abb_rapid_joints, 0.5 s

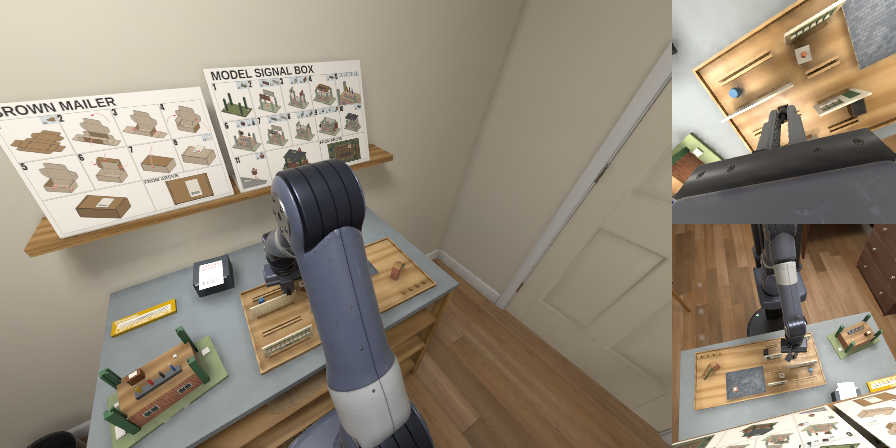R joints 0 36 96 -4 40 16, 512 -5 117, 15 -4 -99, -22 -98 1, 13. Torso joints 516. Base. Camera 16 110 755, 68 -39 -62, -50 -87 0
MoveAbsJ [-0.5,35.7,96.1,-3.6,39.7,15.6], vmax, fine, tool0;
g_MoveTo 12.7;
Set_torso [516.4];
Set_base [0.0,0.0,0.0];

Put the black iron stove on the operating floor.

MoveAbsJ [-16.5,35.5,95.2,-4.5,40.5,21.9], vmax, fine, tool0;
g_MoveTo 7.3;
